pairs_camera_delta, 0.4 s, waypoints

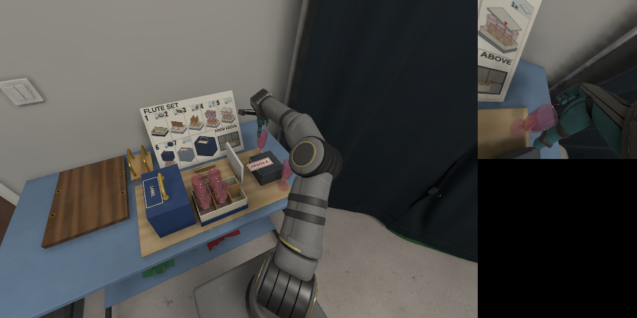R 103 -134 855, 0 71 70, 35 -66 66, 78, tips 13 -6 105, 18 85 106, 3 85 106. Base. Camera 1512, 0 -71 -71

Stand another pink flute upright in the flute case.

position x=+2 y=-4 z=+4 rotation rx=+0.2 ry=+0.0 rz=+0.0 grip=-1 thumb thumb_x=+0 thumb_y=+0 thumb_z=+0 index index_x=+0 index_y=+0 index_z=+0 middle middle_x=+0 middle_y=+0 middle_z=+0 | base forward=+0 left=+0 turn_left=+0.0
